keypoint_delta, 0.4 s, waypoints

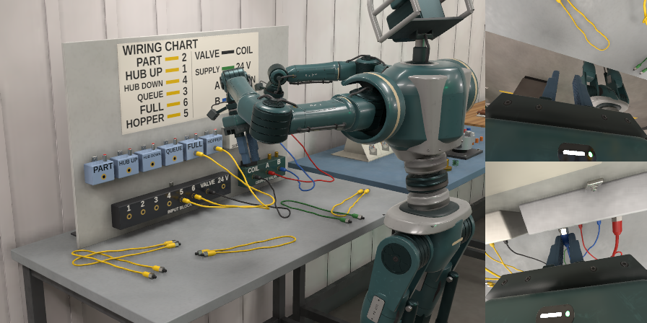R 75 492 2232, -19 97 18, 67 0 74, 13. L 18 443 1685, 20 97 -16, 62 0 78, 28. Base. Camera 723, 0 26 97, 100 1 0

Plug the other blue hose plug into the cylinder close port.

R499502502505498511488498493 L498501502500500499500500499 B500500500
